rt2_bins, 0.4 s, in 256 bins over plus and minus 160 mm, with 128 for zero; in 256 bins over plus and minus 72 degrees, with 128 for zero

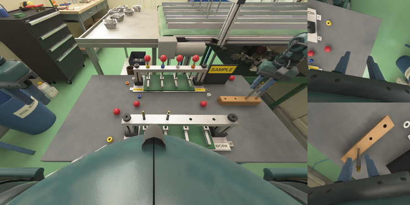R 486 -524 124, 0 0 -100, 50 86 0, 32. L 311 371 232, 0 0 -100, 0 100 0, 45. Base. Head 0 52. Camera 105 0 481, 62 0 -78, 0 -100 0

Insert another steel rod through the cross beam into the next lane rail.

0 128 128 128 128 128 128 251 128 128 128 128 128 128 151 128 128 128 128 128
